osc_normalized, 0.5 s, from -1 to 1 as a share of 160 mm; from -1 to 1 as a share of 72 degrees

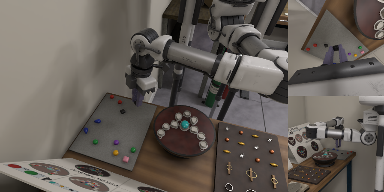R 563 -242 104, 11 -9 -99, 61 80 0, 17. Camera 994 -75 590, -67 -22 -71, -32 95 1

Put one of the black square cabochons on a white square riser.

[0.115, 0.708, 0.119, 0.001, -0.004, 0.258, 0.76]
